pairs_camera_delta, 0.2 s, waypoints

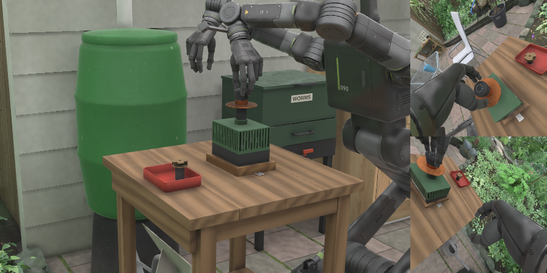R -5 -225 1863, -1 97 26, -57 21 -79, 45, tips 15 17 124, 24 77 125, 6 77 125, -10 40 66, -21 39 60. L 102 -134 1630, -1 97 26, -31 -25 92, 52, tips 15 -13 125, 24 -80 125, 6 -80 126, -10 -41 66, -22 -40 59. Base. Camera 519, 1 -97 -26

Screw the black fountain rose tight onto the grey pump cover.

R: position x=+0 y=+0 z=+0 grip=+1 thumb thumb_x=+0 thumb_y=+0 thumb_z=+0 index index_x=+0 index_y=+0 index_z=+0 middle middle_x=+0 middle_y=+0 middle_z=+0 little little_x=+0 little_y=+0 little_z=+0 | L: position x=+0 y=+1 z=+0 rotation rx=+0.0 ry=+0.3 rz=+0.0 grip=-13 thumb thumb_x=+0 thumb_y=-6 thumb_z=+0 index index_x=+0 index_y=+7 index_z=+0 middle middle_x=+0 middle_y=+7 middle_z=+0 little little_x=+0 little_y=+0 little_z=+0 | base forward=+0 left=+0 turn_left=+0.0
